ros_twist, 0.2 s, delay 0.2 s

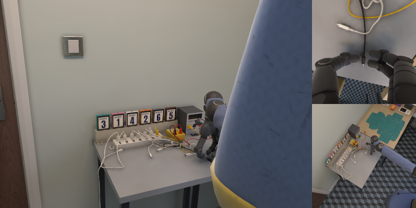R 629 -566 16, -1 1 -100, -12 -99 -1, 18, tips 0 -21 159, 15 20 160, -15 20 160. Base. Camera 47 349 602, 67 -67 -31, -69 -72 4

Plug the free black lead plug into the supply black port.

twist: {linear: {x: -0.001, y: 0.000, z: -0.013}, angular: {x: 0.00, y: 0.00, z: 0.00}}
gripper: {position: 0.019}
thumb: {thumb_x: 0.000, thumb_y: 0.000, thumb_z: 0.000}
index: {index_x: 0.000, index_y: 0.000, index_z: 0.000}
middle: {middle_x: 0.000, middle_y: 0.000, middle_z: 0.000}
cmd_vel: {linear: {x: 0.000, y: 0.000}, angular: {z: 0.00}}
